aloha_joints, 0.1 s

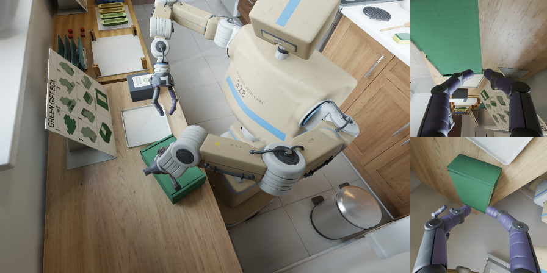R joints 103 64 -89 131 -48 7 -31, 385 -159 923, 27 66 -70, -91 -7 -42, 24, tips 0 -21 146, 0 20 147. L joints 110 10 -100 64 -62 30 -23, 511 33 912, 5 -48 -87, 100 6 3, 16, tips 0 17 146, 0 -16 146. Torso joints 382. Base. Camera 607 392 1608, -35 -45 -82, -85 53 7
[1.913, 0.167, -1.748, 1.110, -1.079, 0.520, -0.402, 0.13, 0.000, 0.017, 0.146, 0.000, -0.016, 0.146, 1.795, 1.120, -1.560, 2.279, -0.835, 0.124, -0.534, 0.19, 0.000, -0.021, 0.146, 0.000, 0.020, 0.147, 0.382, 0.000, 0.000, 0.000]

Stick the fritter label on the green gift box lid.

[1.914, 0.169, -1.747, 1.114, -1.079, 0.517, -0.400, 0.13, 0.000, 0.017, 0.146, 0.000, -0.016, 0.147, 1.796, 1.121, -1.560, 2.282, -0.835, 0.123, -0.533, 0.19, 0.000, -0.021, 0.147, 0.000, 0.020, 0.146, 0.382, -0.012, -0.010, -0.080]
